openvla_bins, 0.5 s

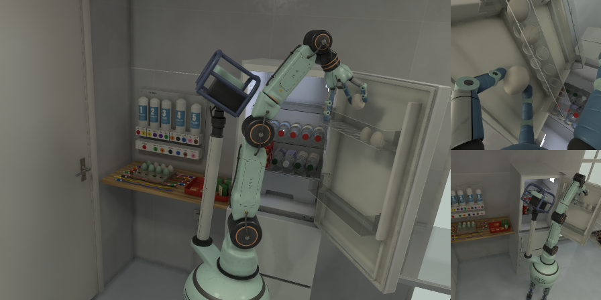R 447 -171 1173, 59 72 37, -60 9 79, 95, tips 0 -45 147, 97 56 127, -6 7 148. Base. Camera 925, 7 -95 -31

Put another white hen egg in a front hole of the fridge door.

128 128 128 128 128 128 144 128 128 128 128 128 128 128 128 128 129 122 123
